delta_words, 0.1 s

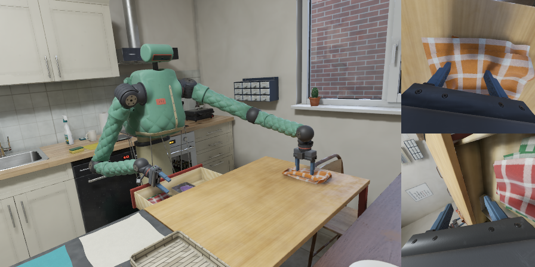R -224 560 1249, 74 41 -53, -27 91 33, 73. L 521 557 1297, 0 100 0, 55 0 -83, 77. Base. Camera 707, -2 23 97, 100 8 0

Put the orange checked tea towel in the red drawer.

R right 0 L down 3 B500500500
